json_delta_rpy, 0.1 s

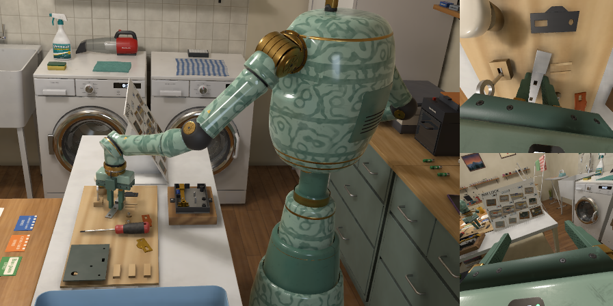R 332 -237 196, 80 58 -14, 58 -81 -1, 110. L 402 524 22, 0 0 -100, -86 -51 0, 22. Base. Camera -822 1443 910, 58 -70 -41, -75 -66 6

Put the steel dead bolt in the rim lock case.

{"left": {"position": {"x": -7.0, "y": -11.0, "z": 13.2}, "rotation": {"roll": 0.7, "pitch": -1.1, "yaw": 0.9}, "grip": 0.00}}
